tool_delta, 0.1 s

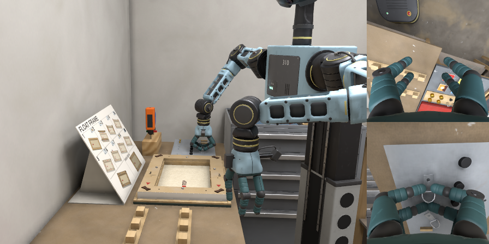R 100 503 1579, 0 100 3, -100 0 7, 6, tips 19 -10 109, 19 12 110, -19 7 107, -19 -7 107. L 146 367 754, 0 100 0, 24 0 -97, 59, tips 18 38 131, 19 -38 131, -19 -38 131, -19 38 131. Base. Camera 503, 0 22 98, 100 -1 0

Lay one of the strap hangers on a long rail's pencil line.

R521497468501500518494t500503498i500495497m500499499r500501499 L500500500500500500501i500499500m500500500r500500500 B500500500
